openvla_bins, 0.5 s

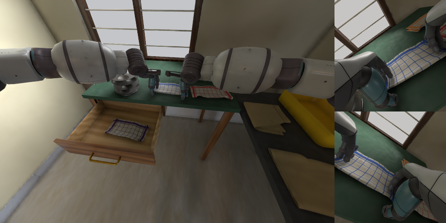R 100 -111 683, -1 67 74, 20 -72 66, 49, tips 21 23 153, 30 93 154, 6 93 154. L -83 -141 711, 3 67 74, -21 73 -65, 49, tips 21 -23 153, 30 -93 155, 6 -93 155. Base. Head 7 46. Camera 1236, 0 -70 -72

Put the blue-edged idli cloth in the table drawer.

128 130 130 128 128 128 105 128 128 128 128 128 128 128 128 128 128 129 129 128 128 128 106 128 128 128 128 128 128 128 128 128 128 128 128 128 128
